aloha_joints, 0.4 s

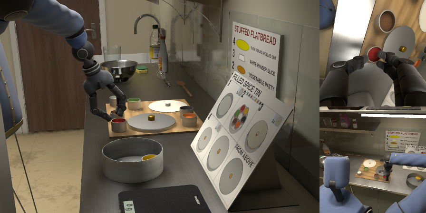R joints 122 30 -107 133 -64 0 160, 612 -10 83, 31 20 -93, 77 52 37, 22, tips 0 -23 176, 15 21 178, -15 21 178. Torso joints 583. Base. Camera 983 -1384 560, -13 94 -30, 99 13 -1
[2.135, 0.529, -1.870, 2.326, -1.109, -0.006, 2.785, 0.14, 0.000, -0.023, 0.176, 0.015, 0.021, 0.178, -0.015, 0.021, 0.178, 0.583, 0.000, 0.000, 0.000]

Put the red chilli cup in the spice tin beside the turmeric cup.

[2.104, 0.521, -1.880, 2.338, -1.105, -0.049, 2.794, 0.14, 0.000, -0.023, 0.177, 0.015, 0.021, 0.178, -0.015, 0.022, 0.178, 0.583, 0.000, 0.000, 0.000]
